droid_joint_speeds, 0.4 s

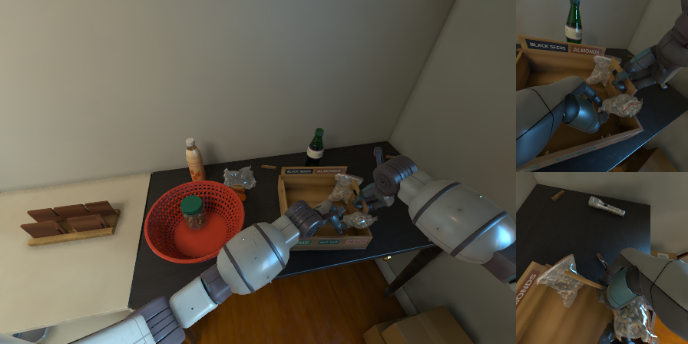R joints 57 42 -57 90 44 -79 125, 750 -229 845, 18 54 -83, 23 -84 -49, 0, tips 21 51 151, 30 63 152, 7 54 147. L joints 32 10 -43 95 16 -56 74, 647 -175 816, -1 -70 -72, -97 -17 18, 0, tips 30 -64 148, 31 -92 156, 7 -51 149. Torso joints 545. Base. Head 12 44. Camera 136 18 1528, 71 15 -69, 21 -98 0

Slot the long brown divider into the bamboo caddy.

[0.00, 0.00, 0.00, 0.00, 0.00, 0.00, 0.00, 1.00, 0.000, 0.000, 0.000, 0.000, 0.000, 0.000, 0.000, 0.000, 0.000, 0.00, 0.00, 0.00, 0.00, 0.00, 0.00, 0.00, 1.00, 0.000, 0.000, 0.000, 0.000, 0.000, 0.000, 0.000, 0.000, 0.000, 0.000, 0.000, 0.000, 0.000, 0.00, 0.00]
